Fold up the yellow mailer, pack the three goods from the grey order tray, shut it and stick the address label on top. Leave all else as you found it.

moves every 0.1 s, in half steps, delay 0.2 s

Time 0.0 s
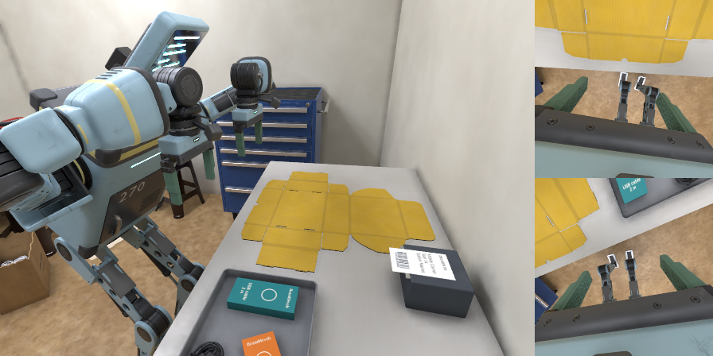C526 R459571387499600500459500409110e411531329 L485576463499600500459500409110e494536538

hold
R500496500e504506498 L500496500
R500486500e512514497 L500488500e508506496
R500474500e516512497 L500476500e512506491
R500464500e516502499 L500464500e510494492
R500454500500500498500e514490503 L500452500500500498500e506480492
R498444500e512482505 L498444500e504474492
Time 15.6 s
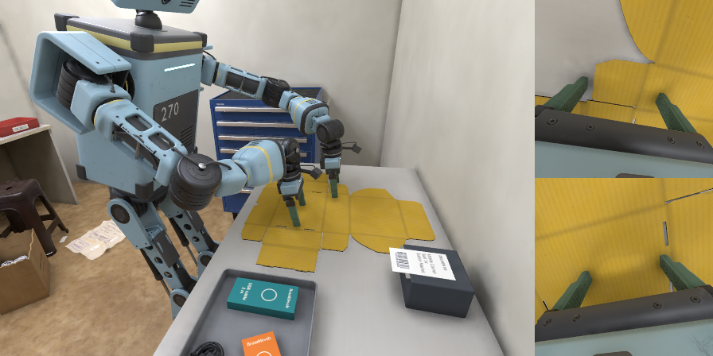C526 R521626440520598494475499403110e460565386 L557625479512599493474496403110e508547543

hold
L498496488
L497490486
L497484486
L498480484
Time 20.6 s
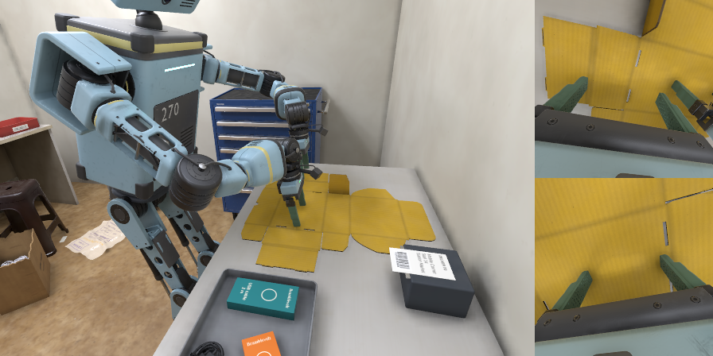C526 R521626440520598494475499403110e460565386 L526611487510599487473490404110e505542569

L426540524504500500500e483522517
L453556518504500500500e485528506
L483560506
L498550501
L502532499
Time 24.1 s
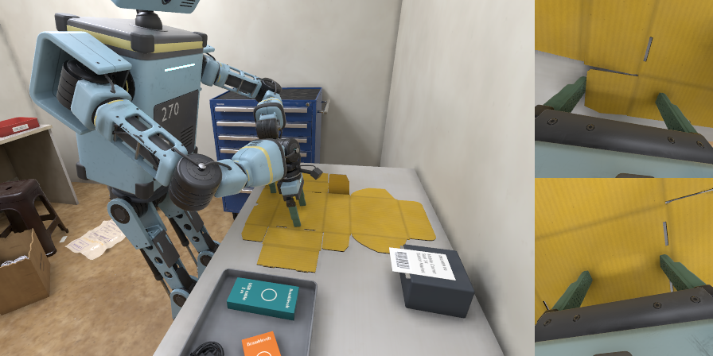C526 R521626440520598494476499403110e460565386 L504623491511599492474496403110e501550570

L488466457
L488476451494502502480e516496462
L489488453493502503500
L491494465491502504467
L494498472486502503500
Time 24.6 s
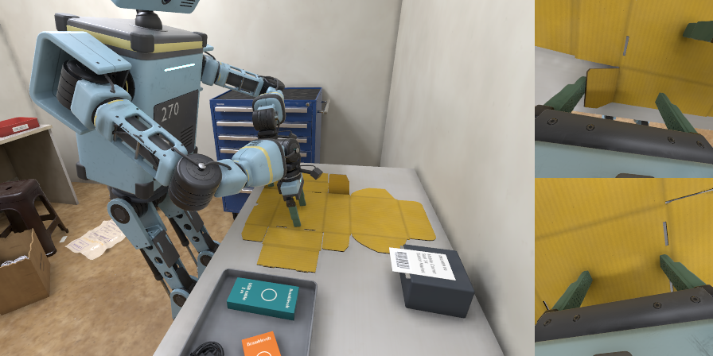C526 R521626440520598494476499403110e460565386 L502613482511599491474494404096e505548562

L495504476482502504480
L496514478481502505500
L497524480482502504495
L498536484484502504500
L500540487486502503500
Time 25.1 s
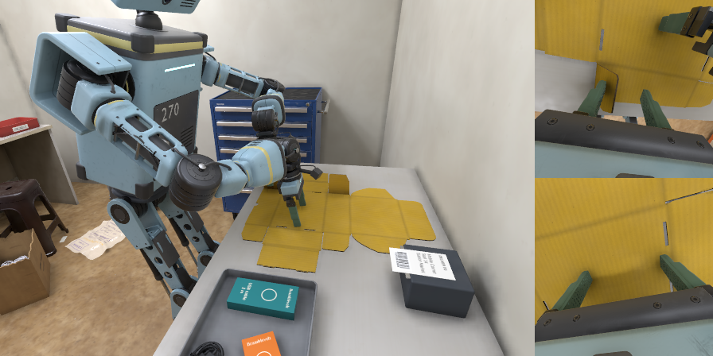C526 R521626440520598494476499403110e460565386 L500613475508597479473482405056e504550563

L500538494491502504500
L501532497
hold
L501506502500500500505
L502484506502500499500e508486504
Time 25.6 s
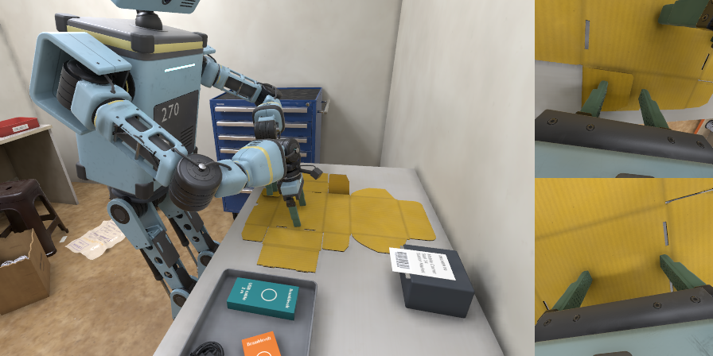C526 R521626440520598494476499403110e460565386 L499622472505595470472472408051e500556565

L506462515506498500520e513472506
L509448524514498497500
L513452534521498494539
L527470554518498496500
L546484570510498498500
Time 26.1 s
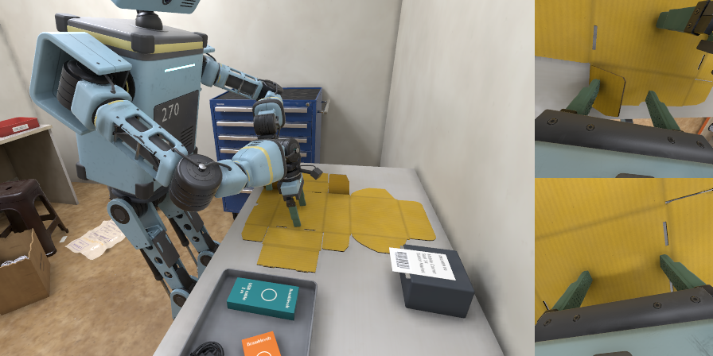C526 R521626440520598494476499403110e460565386 L500614476507597477472479406081e503549565

L566494567
L578498550504500500500
L587504538506500500500e501476515
L588508535506500498500e503480507
L579512551506498498500e496486518
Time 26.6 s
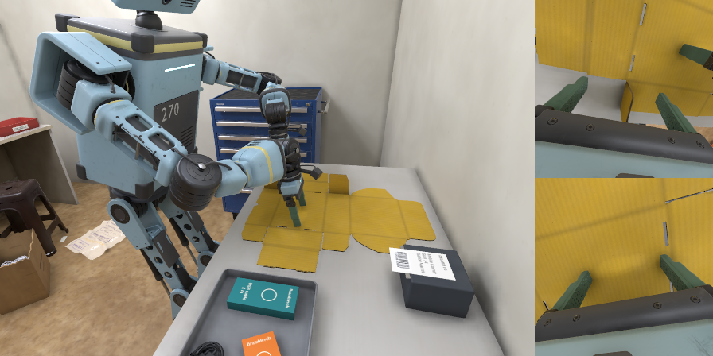C526 R521626440520598494476499403110e460565386 L513610490509598484473487405110e501544575

L568514566e488488530
L559522572504500499500
L552534566506500498500
L533550541
L515556516504498499500
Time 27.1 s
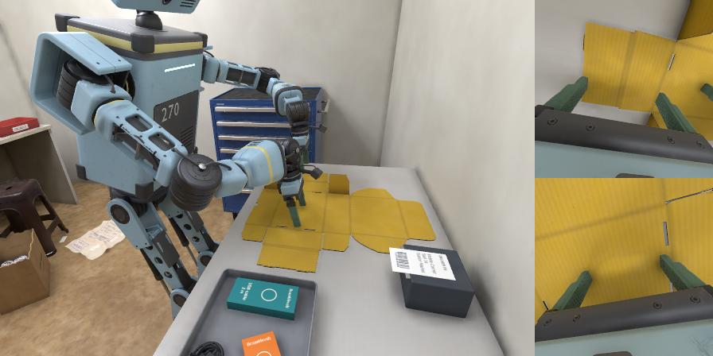C526 R521626440520598494476499403110e460565386 L534614506511599489473492404110e499540581

L505546502
L502532499
L503518501
hold
hold
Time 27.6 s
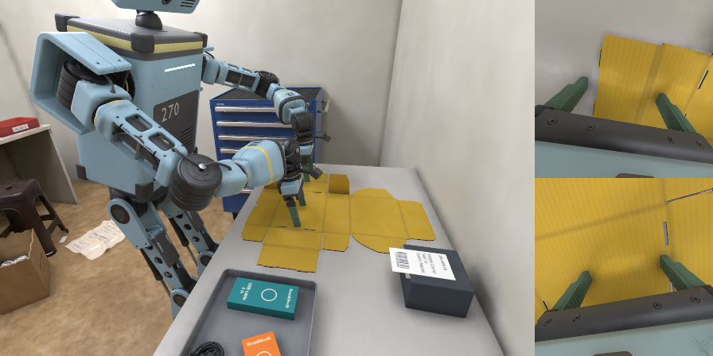C526 R521626440520598494476499403110e460565386 L537625510512599491474495404109e498544580

L496504489
L493502477
L492502473
L495502476
L496502484
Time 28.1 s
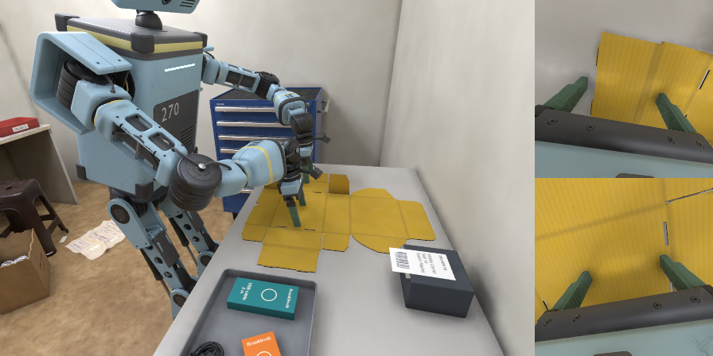C526 R521626440520598494476499403110e460565386 L536625508512599492474496404110e499545578

L497500486496500501500
L497494486
L497488486
L496482484
L496476482
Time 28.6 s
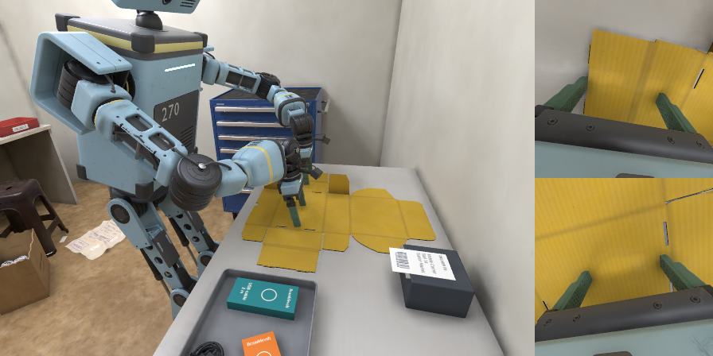C526 R521626440520598494476499403110e460565386 L536625507512599493475496403110e500545577

L494472479e507484497
L493470475
L493470471
L492470467
L490472461
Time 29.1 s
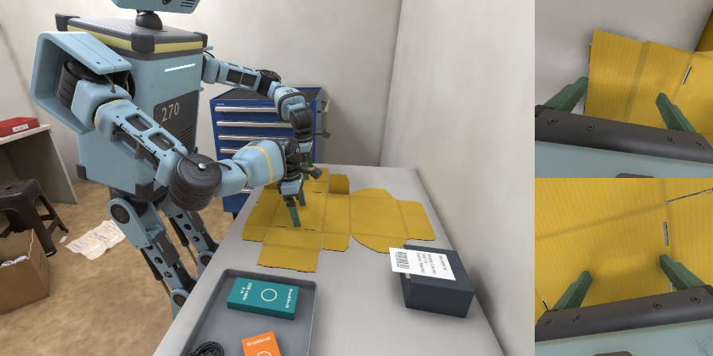C526 R521626440520598494476499403110e460565386 L536618505512599494475497403110e501542577

L491478465
L500500500
L510526537
L511558541
L507574519
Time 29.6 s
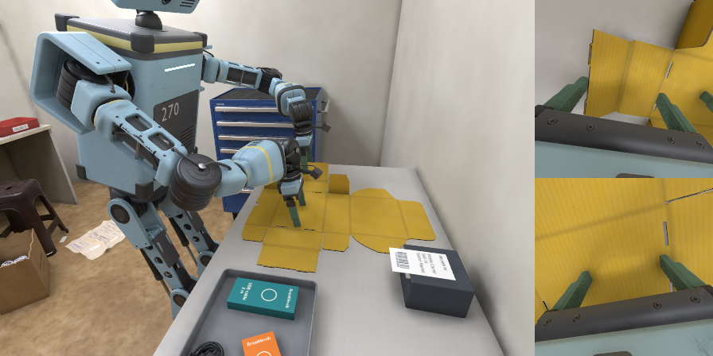C526 R521626440520598494476499403110e460565386 L535613503512599493474496403110e501541578

L501554497
L499516485
L498484484e508488493
L497466480500500500480
L494458479
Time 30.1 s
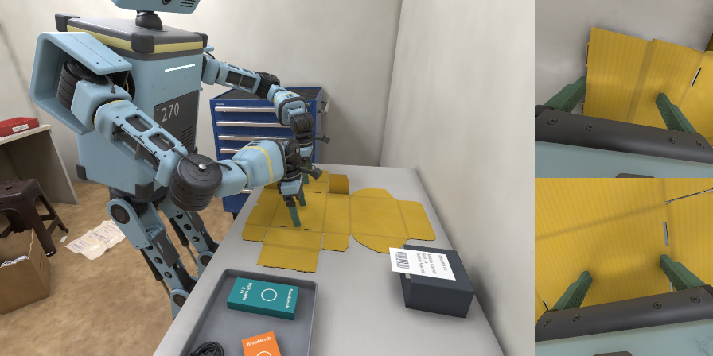C526 R521626440520598494476499403110e460565386 L536624506511599492475495403110e499545578

L494460479496502501460
L492472473491504504467
L491490471487504505460
L496504478485502506467
L499508485486502503463
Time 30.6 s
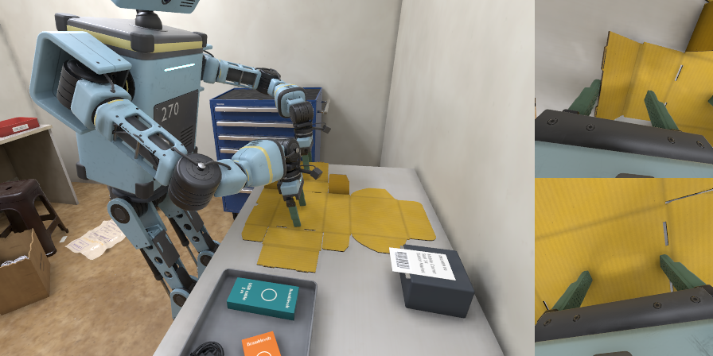C526 R521626440520598494476499403110e460565386 L535613503512599491475494403056e501541578

L500510496498500501500
L503510501510500498500
hold
hold
hold
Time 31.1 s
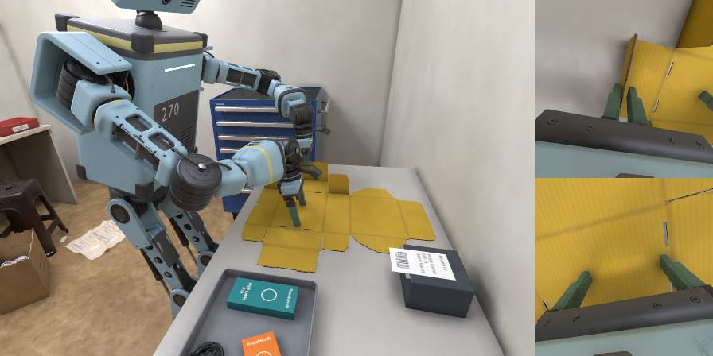C526 R521626440520598494476499403110e460565386 L535615501511599489474492404012e501542577

L500502500500500500488
hold
hold
hold
hold
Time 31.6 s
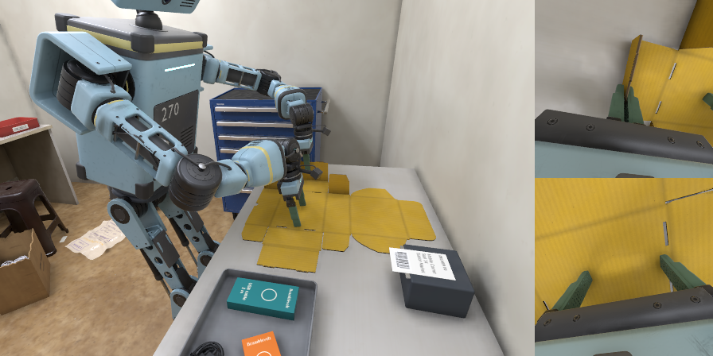C526 R521626440520598494476499403110e460565386 L535615502511599490475493403002e501542577

hold
L497468486512500498500
L495434476521498494500
L491426465512500498500e526466467
L491436459494500502500e515472484
L489446447e514482475
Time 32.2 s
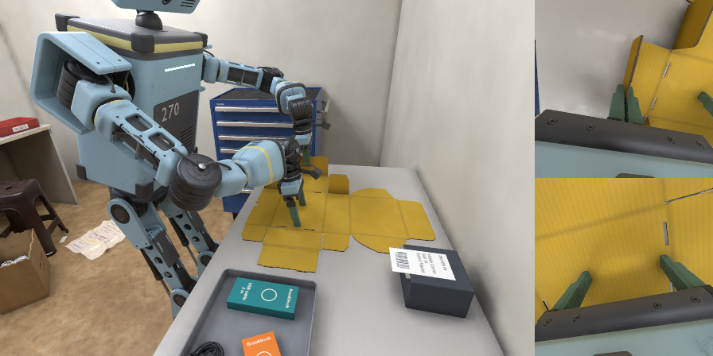C526 R521626440520598494476499403110e460565386 L534605498514599500476504403002e505537571

L484456434e518488452
L481470422502500499500e523492431
L482484423506500500540
L491494452504500499540
L500496487500500500540
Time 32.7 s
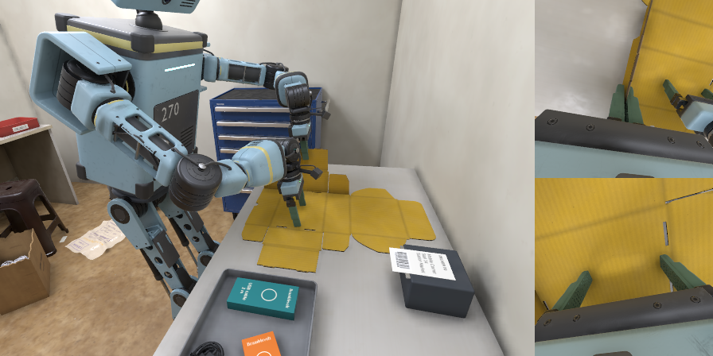C526 R521626440520598494476499403110e460565386 L530595481513599500476503403005e510534557

L509496529498500501540
L514498555500500500540
L517500562506500500540
R498514501 L517496556510498498540
R500478496503500503500e507484489 L511468536508500499533
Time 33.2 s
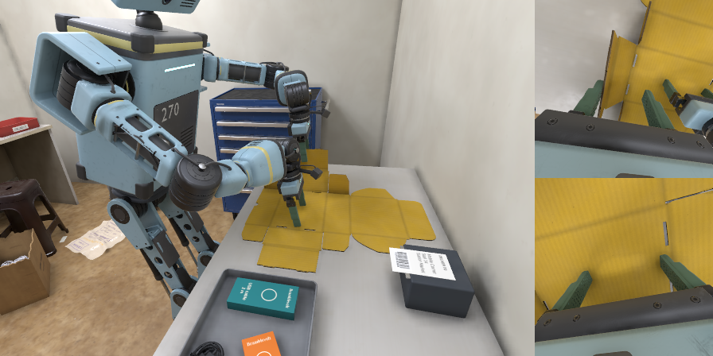C526 R521626440520598494476499403110e460565386 L531594488514599501476505403077e509533563

R507440485 L504446511
R528432455503500503500 L493456464499500498500e511474472
R541464427504500505500 L483488421497500499500e518492434
R554488409506500504500 L481506398496500500500e519508414
R557498408505498502500 L481514398495500498500e513514414
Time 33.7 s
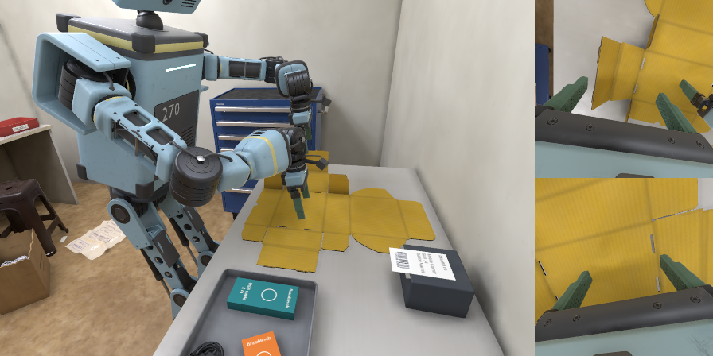C526 R526615432517598496476501403110e461558380 L531585485516599503476507403110e511528559

R557506412503498503500 L481540415495500498500e505526428
R551514419503500503500 L484566435495500498500e498538443
R533540447503500503500 L492590460495502498500e492550467
R516558475 L498600477495502498500e487552483
R504554494 L498606490495502498500e485554493
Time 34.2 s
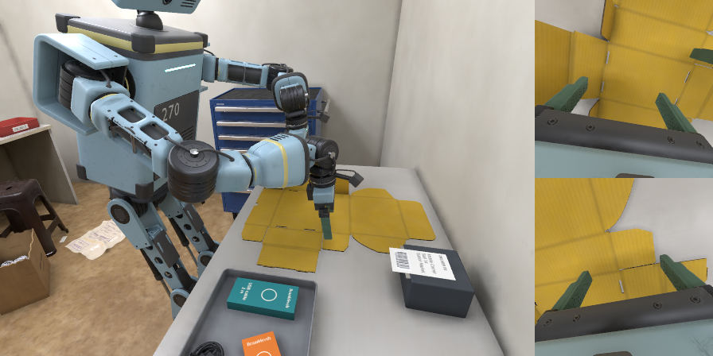C526 R539617411515599500476504403110e462554377 L527595465517599500476504403110e512534543

R500534500500500500500 L497604493495500498500e483552494
R498516501 L499590496495500498500e485546495
L499572498e487536499
R498506501 L500554500497502499500e489528498
L500538500e493518498
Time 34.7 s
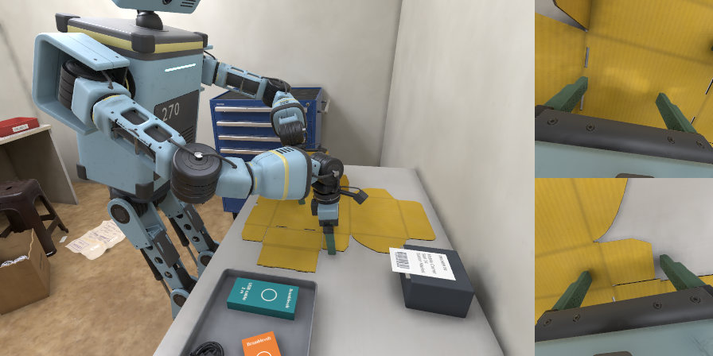C526 R540626409514599501477504403110e462557381 L526622462519598496476500403110e508549539

L500522500
L499522503
hold
hold
R502504510
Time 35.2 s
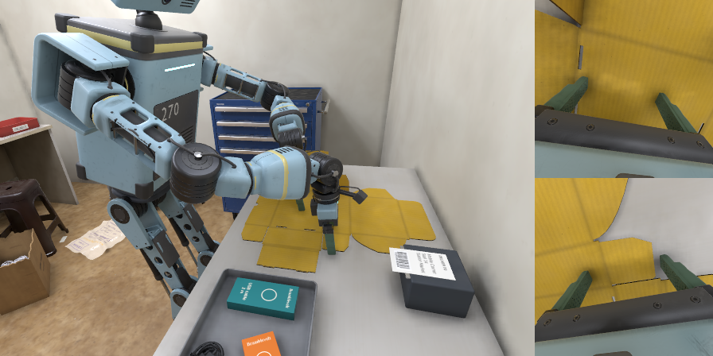C526 R540626409514599500477504403110e462557381 L526625462520598494475499403109e507550539

R502502516
R504502522
R505502519
R505500513
R504500511
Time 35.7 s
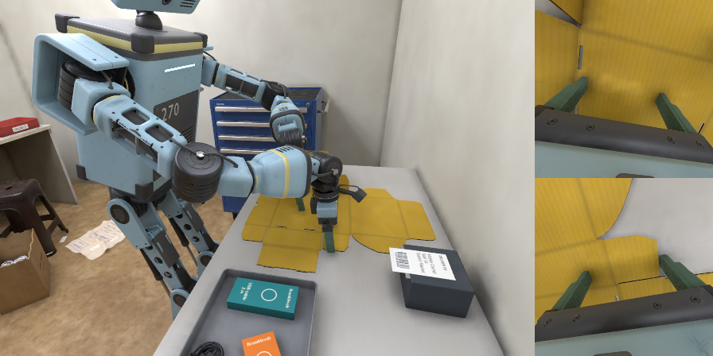C526 R540626411514599499477503403110e463557383 L526625462520598494475499403109e507550539

R504496511
R505490513
R505484513
R503482514
R504480516
R504478518
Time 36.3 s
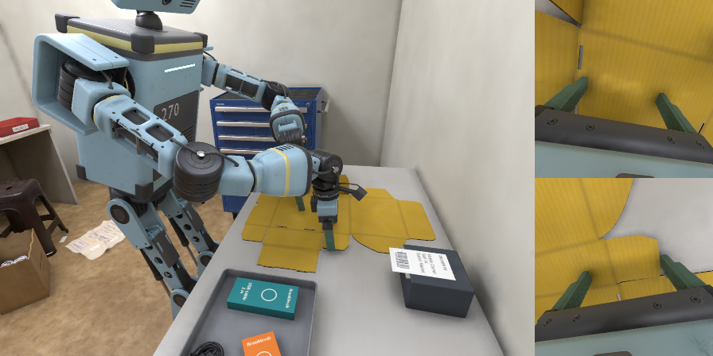C526 R540624412514599499476503403110e463557382 L526625462520598494475499403109e507550539

R505476519
R507476523
R505476526
R507480523
R501498504
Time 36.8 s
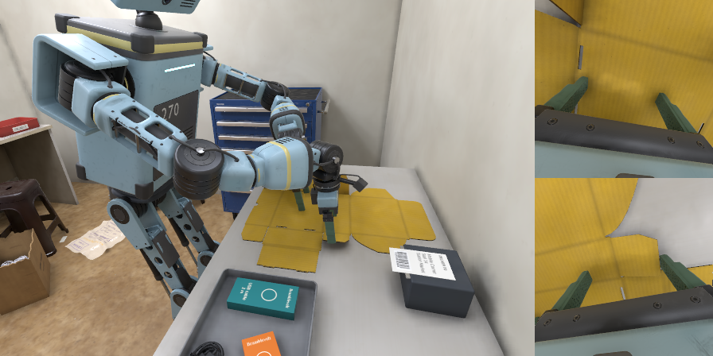C526 R541618413514599499476502403110e465554382 L526625462520598494475499403109e507550539

R496518484
R497542482
R500552489
R503536503
R505510513
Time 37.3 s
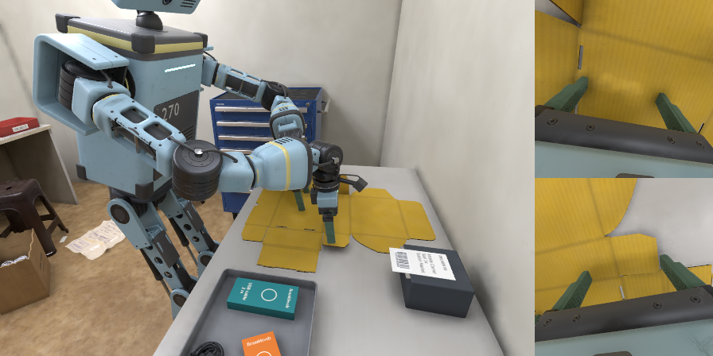C526 R540622412514599501477504403110e463557381 L526625462520598494475499403109e507550539

R507484519
R508468522
R509458531e511480502
R510460539e513480506
R512466549
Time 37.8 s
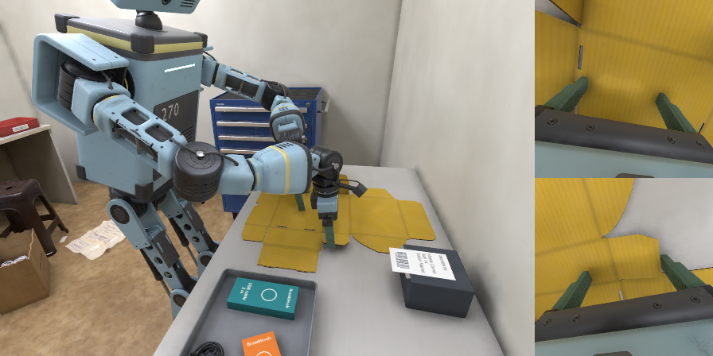C526 R541621413514599499476503403110e464555382 L527625462520598494475499403110e507550539

R512478555506498500480
R512490553508498499500
R511496534509498496461
R508500527516498496500
R507506525519498495476
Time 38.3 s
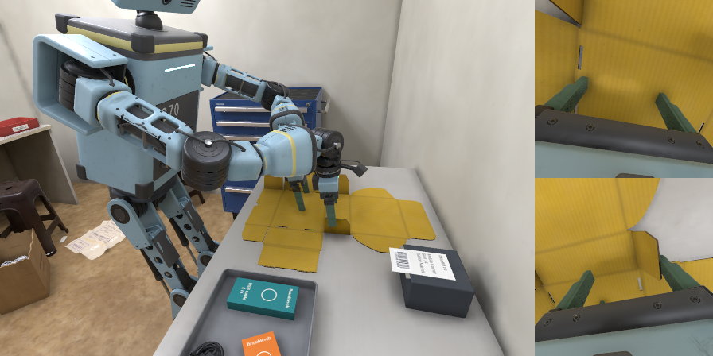C526 R543614423514599501477504403095e468553387 L527625462520598494475499403110e507550539

R508514522519498495500
R507524519518496496495
R506536515516496496500
R507538512514498497500
R505538507510500498500
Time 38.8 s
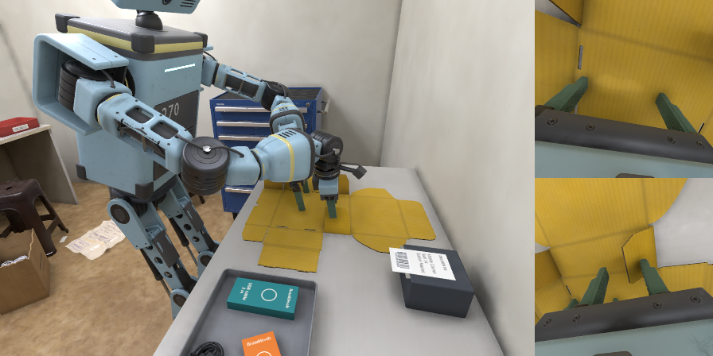C526 R544617430518597518480521404052e465558387 L527625462520598494475499403110e507550539

R503532503
hold
R501504497498500501505
R499484492
R497460486494500502524
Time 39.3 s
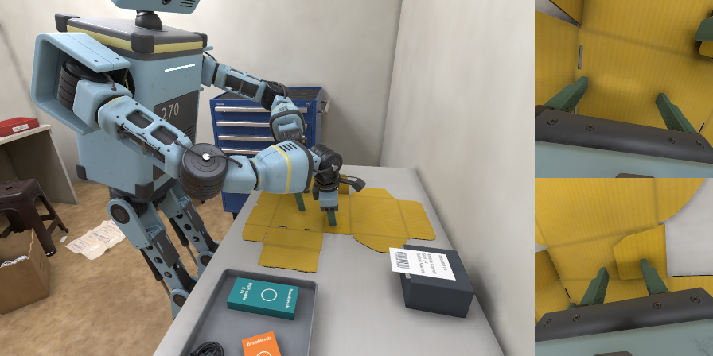C526 R545623432520595523481527406051e465560389 L527625462520598494475499403110e507550539

R496448474486502503500
R493454464481504505539e509464479
R478470442482502504500
R459484426491500504500
R433498435497500503500
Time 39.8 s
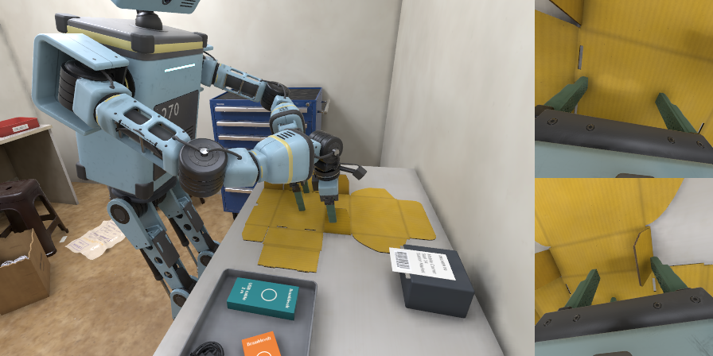C526 R543613425518598512479516404097e465554382 L527625462520598494475499403110e507550539

R418500463496502501500
R408502494
R404504512496500501500e453510454
R403506519495500504500
R403506521
